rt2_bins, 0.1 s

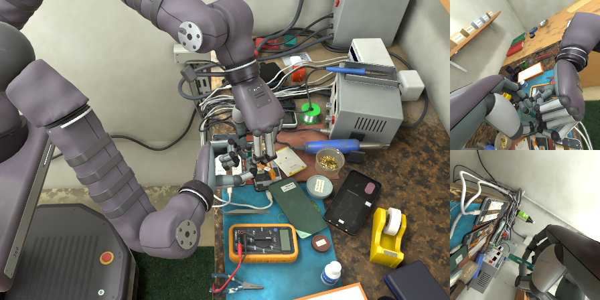R 681 -26 928, 90 42 -15, -42 91 0, 0, tips 17 30 121, 17 52 123, 7 35 69, -9 29 61, -22 34 55. L 675 -30 958, 1 0 -100, -50 86 0, 22, tips 15 -23 140, 24 -61 140, 6 -61 140, -9 -32 70, -22 -32 62. Camera 605 -506 1549, 3 63 -78, 100 -4 1

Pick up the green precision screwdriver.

0 128 128 128 128 128 128 254 128 128 128 128 128 128 128 128 128 128 128 128 128 128 128 127 128 128 128 128 128 205 128 128 128 128 128 128 128 128 128 128 128 128 128 128 128
